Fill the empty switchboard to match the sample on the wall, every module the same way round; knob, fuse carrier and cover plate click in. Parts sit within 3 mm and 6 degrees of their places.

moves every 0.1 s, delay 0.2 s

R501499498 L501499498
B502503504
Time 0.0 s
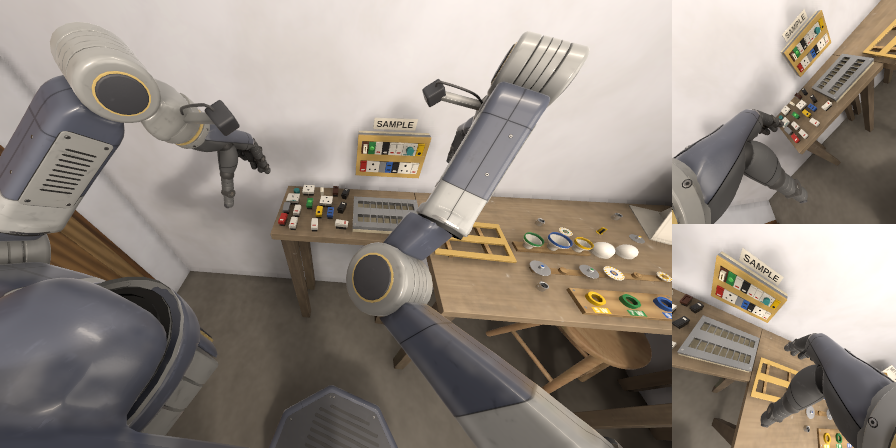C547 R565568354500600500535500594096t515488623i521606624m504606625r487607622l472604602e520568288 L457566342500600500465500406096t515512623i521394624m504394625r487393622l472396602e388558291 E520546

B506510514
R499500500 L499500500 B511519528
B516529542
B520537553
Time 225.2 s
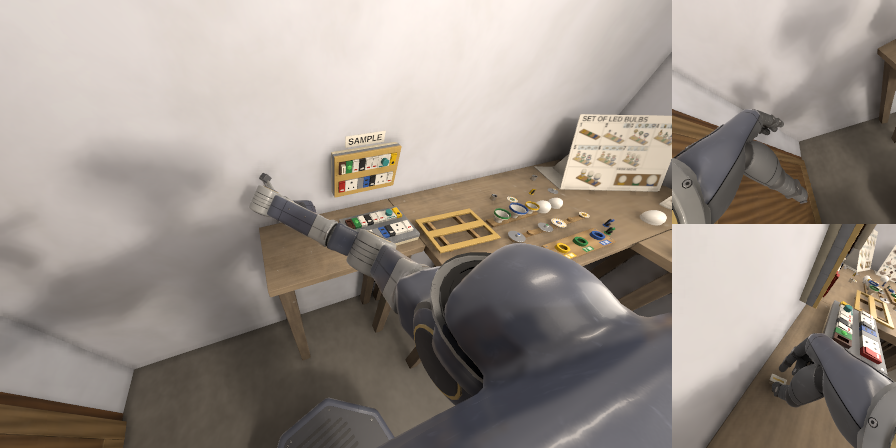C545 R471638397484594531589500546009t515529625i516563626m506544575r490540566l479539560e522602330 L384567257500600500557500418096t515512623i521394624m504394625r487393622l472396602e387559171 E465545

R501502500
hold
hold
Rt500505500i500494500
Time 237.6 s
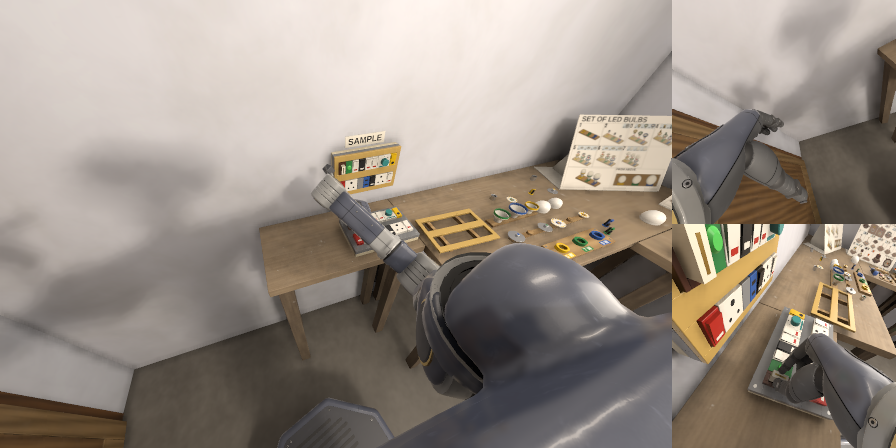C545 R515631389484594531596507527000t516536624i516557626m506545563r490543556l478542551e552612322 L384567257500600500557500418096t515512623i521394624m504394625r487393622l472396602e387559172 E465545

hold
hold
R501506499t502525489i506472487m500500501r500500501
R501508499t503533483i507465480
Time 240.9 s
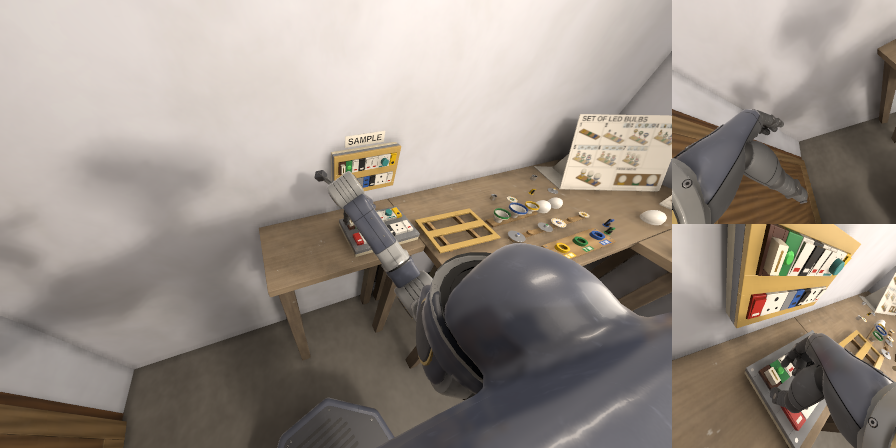C545 R515626386486598511560500580022t515521624i515573625m507543574r490541566l478539559e550620313 L384567257500600500557500418096t515512623i521394624m504394625r487393622l472396602e387559172 E465545

R501501497498474496500
R501500497499473495500
R501499497500473495500e514498496
R501500497500474496500
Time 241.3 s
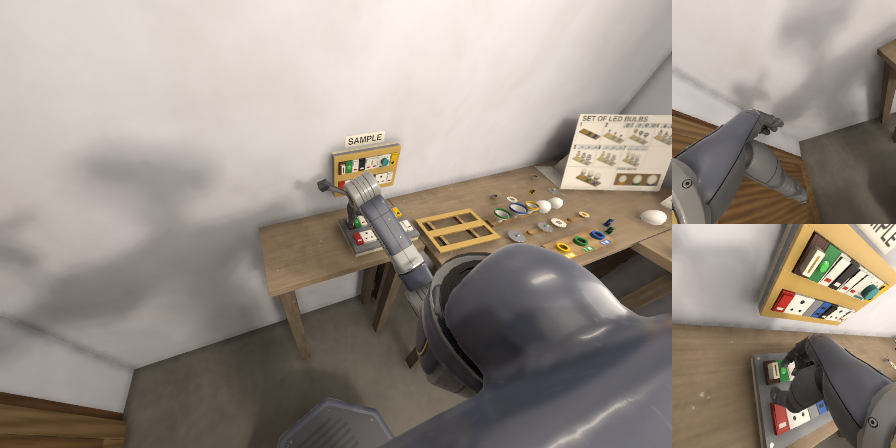C545 R515626385490599502523500597022t515521624i515573625m507543574r490541566l478539559e556621310 L384567257500600500557500418096t515512623i521394624m504394625r487393622l472396602e386559172 E465545

R501500497500476496500
R501500497500479496500
R501500497501483497500
R501500497501487498500
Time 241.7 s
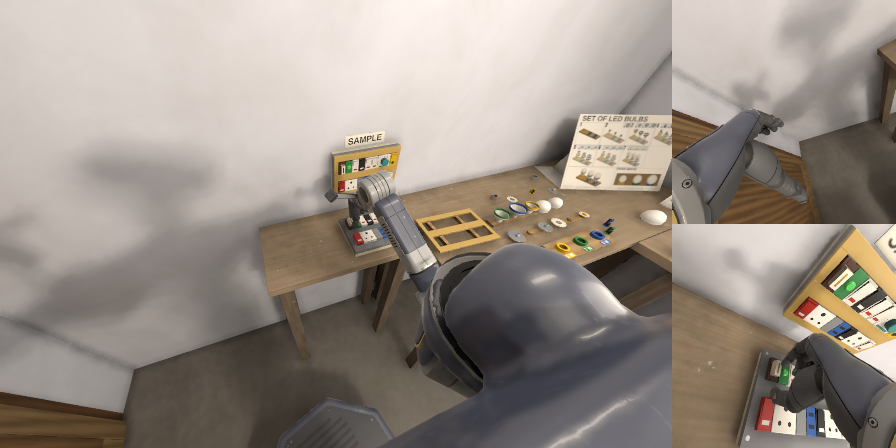C545 R515626384496600500485500599022t515521624i515573625m507543574r490541566l478539559e562620308 L384567257500600500557500418096t515512623i521394624m504394625r487393622l472396602e386559172 E465545

R501500498500491498500
R501500499500495499500
hold
hold
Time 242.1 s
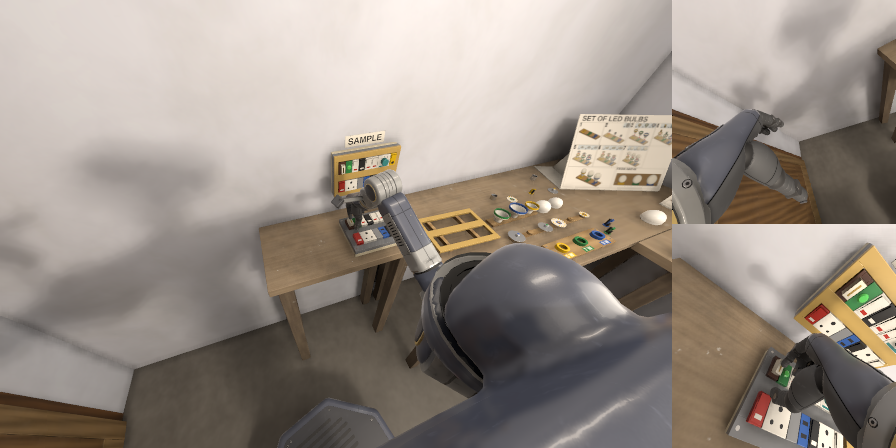C545 R516627383500600500467500595022t515521624i515573625m507543574r490541566l478539559e564619308 L384567257500600500557500418096t515512623i521394624m504394625r487393622l472396602e386559172 E465545

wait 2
R498499507500499500500
R496500515500497501500
R496504514500497501500
R498508508
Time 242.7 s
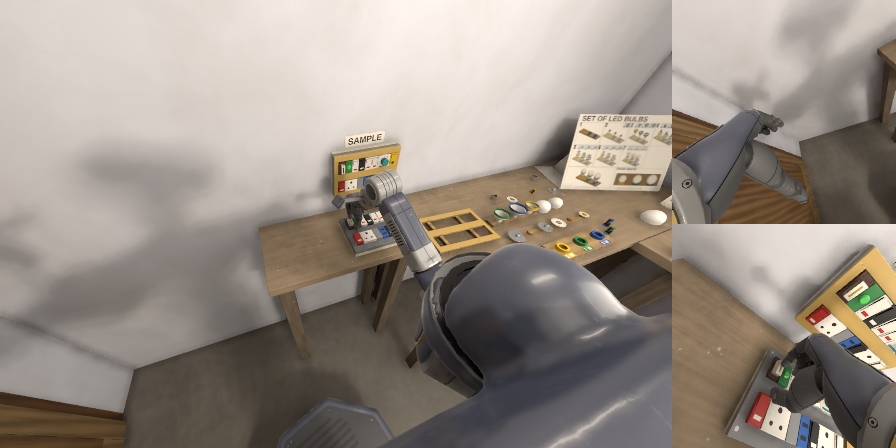C545 R515627384500600500466500594022t515521624i515573625m507543574r490541566l478539559e564619309 L384567257500600500557500418096t515512623i521394624m504394625r487393622l472396602e386559172 E465545

R500510503500499500500
R500509500e502501497
R501505499
hold
